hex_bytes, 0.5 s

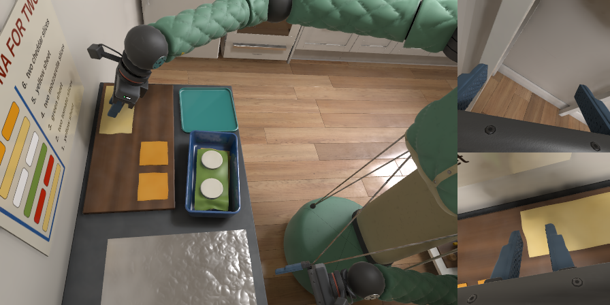R -211 585 495, -46 88 -6, -12 0 99, 30. L 277 824 100, -89 44 -12, -29 -33 90, 110. Camera 1559, 12 83 55, 99 -15 0

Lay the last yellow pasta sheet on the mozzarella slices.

71A801A9C7F37F781DBAC7FF8038017FF800801000
